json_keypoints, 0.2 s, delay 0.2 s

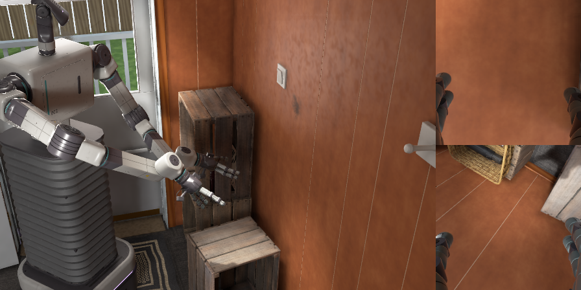R 756 45 819, 64 29 -72, -76 38 -52, 126, tips 0 -75 146, 12 74 147, -12 74 147. L 666 372 786, 65 66 -38, -72 69 -1, 126, tips 0 75 145, 12 -74 147, -12 -74 147. Camera 1556 -1347 1947, -43 77 -48, 87 48 0
{"right": {"points": [679.4, 10.8, 904.6, 811.3, 17.4, 856.8, 699.9, 73.0, 780.3], "thumb": [0.0, -74.9, 145.6], "index": [11.5, 73.6, 146.7], "middle": [-11.5, 73.6, 146.7]}, "left": {"points": [588.4, 291.9, 831.8, 613.3, 422.2, 785.8, 718.4, 320.8, 787.0], "thumb": [0.0, 75.1, 145.5], "index": [11.5, -74.0, 146.6], "middle": [-11.5, -74.0, 146.6]}}

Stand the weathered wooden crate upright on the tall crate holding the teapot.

{"right": {"points": [679.4, 11.4, 861.6, 811.2, 17.8, 813.6, 699.8, 73.5, 737.3]}, "left": {"points": [588.3, 292.0, 789.9, 613.2, 422.3, 743.8, 718.2, 320.7, 744.9]}}
